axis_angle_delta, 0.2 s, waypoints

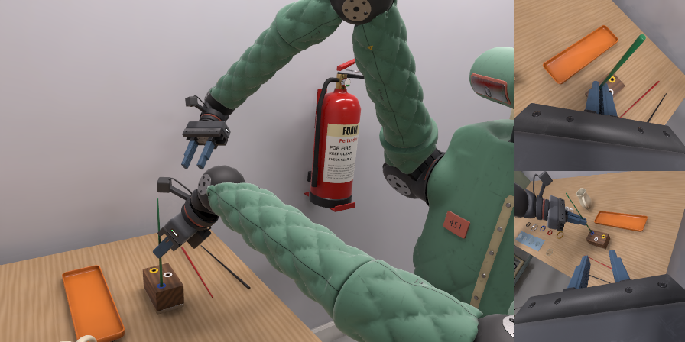R 623 -463 252, 59 51 -62, 56 -81 -14, 35. L 769 -275 141, 40 -52 -75, -79 -61 0, 4. Camera 992 476 579, -48 -82 -32, -87 50 3

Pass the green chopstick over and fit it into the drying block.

right position: 0.0 0.0 0.0
left position: 0.0 0.1 -0.1; rotation: 0.86 0.51 0.05 0.2; gripper: 3.6
